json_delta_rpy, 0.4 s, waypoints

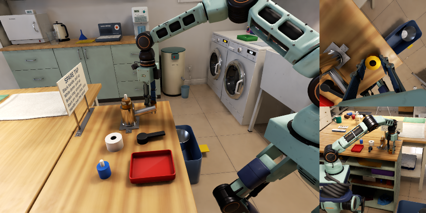R 430 -441 814, 0 2 -100, -61 -79 -1, 48. Base. Camera 563 258 1206, -21 -84 -50, -96 27 -4

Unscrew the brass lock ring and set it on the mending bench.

{"arm": {"position": {"x": -0.4, "y": 0.7, "z": -6.9}, "grip": 0.28}, "base": {"forward": 0.0, "left": 0.1, "turn_left": 0.0}}
